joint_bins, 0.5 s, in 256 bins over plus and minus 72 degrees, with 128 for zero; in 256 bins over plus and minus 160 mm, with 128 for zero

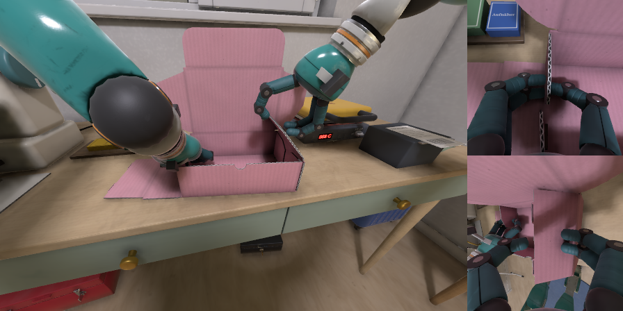R joints 85 68 -70 116 -100 48 -25, 498 -84 876, 25 50 -83, 12 -86 -49, 46, tips 0 -33 130, 12 30 130, -12 31 131. L joints 111 40 -123 117 -154 70 46, 516 109 775, 70 3 -71, 6 -100 2, 0, tips 0 9 128, 12 -6 130, -12 -6 131. Torso joints 431. Base. Head 0 31. Camera 192 0 989, 85 0 -52, 0 -100 0

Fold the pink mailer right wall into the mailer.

122 126 129 125 130 119 121 92 128 128 128 128 128 128 128 129 128 128 128 128 128 128 128 128 1 128 128 128 128 128 128 128 128 128 128 128 128 128 128 128
